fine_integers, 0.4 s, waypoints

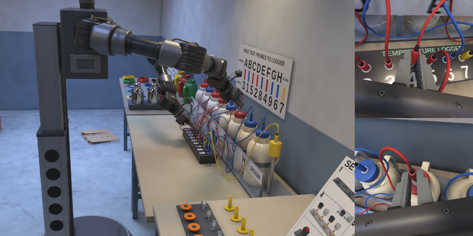R 731 -133 1039, 69 30 -66, 40 -92 1, 11. L 585 50 850, 72 -25 -65, -31 -95 2, 11. Base. Camera 118 -1598 1460, 20 93 -31, 98 -20 5
73105,-13296,103901,-26608,-5591,-12131,1085,58542,5048,85041,26979,-4155,12294,1088,0,0,0

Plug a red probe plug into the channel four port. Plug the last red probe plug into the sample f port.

73113,-13276,103894,-26609,-5592,-12123,0,58719,5044,84805,26274,-4016,13368,39,0,2,1
